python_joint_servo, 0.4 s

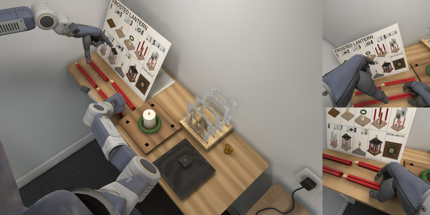R joints -30 38 -62 50 -13 -48 120, 441 256 30, 8 54 -84, 99 -15 0, 18, tips 15 23 124, 15 70 126, 6 43 75, -10 40 66, -21 39 60. L joints 82 83 -99 100 80 -43 27, 496 329 245, 1 -26 -97, -100 -3 -1, 71, tips 15 12 123, 15 -104 124, 6 -44 74, -10 -40 66, -21 -39 60. Torso joints 689. Base. Camera 138 -306 900, 42 36 -83, 67 -74 1
right.servo_j([-0.523, 0.661, -1.082, 0.870, -0.235, -0.830, 2.094])
right.gripper.move(0.018)
right.move_thumb(0.015, 0.023, 0.124)
right.move_index(0.015, 0.070, 0.126)
right.move_middle(0.006, 0.043, 0.075)
right.move_ring(-0.010, 0.040, 0.066)
right.move_little(-0.021, 0.039, 0.060)
left.servo_j([1.432, 1.454, -1.724, 1.748, 1.394, -0.744, 0.463])
left.gripper.move(0.071)
left.move_thumb(0.015, 0.012, 0.123)
left.move_index(0.015, -0.104, 0.124)
left.move_middle(0.006, -0.044, 0.074)
left.move_ring(-0.010, -0.040, 0.066)
left.move_little(-0.021, -0.039, 0.060)
torso.move(0.689)
base.move(0.000, 0.000, 0.000)

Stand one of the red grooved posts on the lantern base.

right.servo_j([-0.547, 0.661, -1.077, 0.820, -0.254, -0.798, 2.128])
right.move_thumb(0.015, 0.024, 0.124)
right.move_middle(0.006, 0.043, 0.074)
right.move_ring(-0.010, 0.041, 0.066)
left.move_index(0.015, -0.106, 0.124)
left.move_little(-0.022, -0.039, 0.060)
